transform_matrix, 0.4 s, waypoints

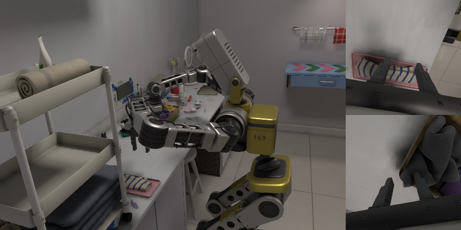R 515 -178 823, 0 0 -100, 63 -78 0, 43. L 414 209 882, 1 0 -100, -100 2 -1, 52. Base. Camera -159 1219 1492, 35 -86 -37, -93 -36 -6
right matrix: 0.779 0.627 0.003 0.515 0.627 -0.779 -0.001 -0.178 0.002 0.002 -1.000 0.823; gripper: 0.043
left matrix: -0.016 -1.000 0.007 0.414 -1.000 0.016 -0.002 0.209 0.002 -0.007 -1.000 0.882; gripper: 0.052
base: 0.000 0.000 0.000

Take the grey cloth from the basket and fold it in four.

right matrix: 0.773 0.634 -0.005 0.517 0.634 -0.773 0.003 -0.179 -0.002 -0.006 -1.000 0.822; gripper: 0.018
